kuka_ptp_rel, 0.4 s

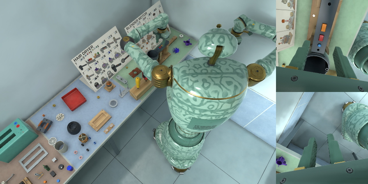R joints 112 59 -95 119 -118 112 -74, 426 -257 1019, 0 0 -100, -99 -14 0, 22. L joints 98 43 -84 100 129 -117 55, 506 211 989, 0 1 -100, -66 -75 -1, 46. Torso joints 296. Base. Camera -517 327 2029, 50 4 -86, 1 -100 -4

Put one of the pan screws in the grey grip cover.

R: PTP_REL {A1 -4.90, A2 -1.07, A3 -1.42, A4 -0.51, A5 -2.33, A6 -4.90, A7 1.41}
L: PTP_REL {A1 4.70, A2 9.63, A3 -0.79, A4 11.92, A5 6.05, A6 -2.04, A7 3.84}
